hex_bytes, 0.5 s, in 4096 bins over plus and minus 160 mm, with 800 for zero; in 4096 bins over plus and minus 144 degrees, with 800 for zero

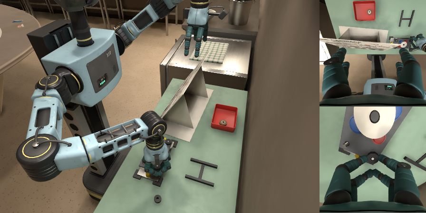R -39 669 399, 1 99 -10, 99 0 12, 19, tips 17 -17 130, 19 18 131, -19 5 127, -19 -5 127. L 120 328 702, 0 100 0, -37 0 -93, 112, tips 19 66 131, 19 -66 131, -19 -66 131, -19 66 131. Base. Camera 729, -3 67 75, 100 5 0

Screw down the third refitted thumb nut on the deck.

7F07F874A800800800ACF7FD70484280D94685E80094986D8006B886D800800800800800800000800800800800800800800800800800800800800800800
